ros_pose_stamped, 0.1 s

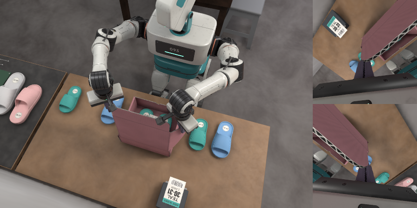R 551 -166 264, -2 -9 -100, 63 -77 5, 2. L 541 160 265, -2 8 -100, -58 -81 -6, 2. Base. Camera 870 191 1178, -40 -17 -90, -33 94 -3
right_pose: {position: {x: 0.5514, y: -0.1656, z: 0.2644}, orientation: {x: 0.941, y: 0.336, z: -0.025, w: 0.037}}
right_gripper: {position: 0.0024}
left_pose: {position: {x: 0.5409, y: 0.1598, z: 0.2649}, orientation: {x: -0.952, y: 0.302, z: 0.023, w: 0.037}}
left_gripper: {position: 0.0024}
base: {forward: 0.0000, left: 0.0000, turn_left: 0.000}

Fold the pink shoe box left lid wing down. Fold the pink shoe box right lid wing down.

right_pose: {position: {x: 0.5418, y: -0.1462, z: 0.2644}, orientation: {x: 0.983, y: 0.180, z: -0.030, w: 0.019}}
right_gripper: {position: 0.0031}
left_pose: {position: {x: 0.5323, y: 0.1396, z: 0.2649}, orientation: {x: -0.989, y: 0.146, z: 0.030, w: 0.017}}
left_gripper: {position: 0.0031}
base: {forward: -0.0001, left: 0.0000, turn_left: 0.000}
